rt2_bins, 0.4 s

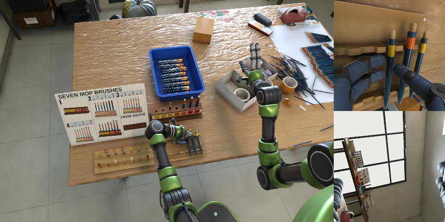R 598 -462 1159, 88 -41 26, -23 11 97, 126, tips 0 -75 146, 12 74 147, -12 74 147. L 530 -104 798, -20 -43 -88, -37 -80 47, 11, tips 0 14 144, 12 -14 146, -12 -14 146. Base. Camera 195 296 1912, 41 -32 -85, -57 -82 3

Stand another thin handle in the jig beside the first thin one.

0 128 128 128 128 128 128 0 128 128 128 128 128 128 128 128 128 127 127 126 128 129 130 225 128 128 128 128 128 128 128 128 128 128 128 128
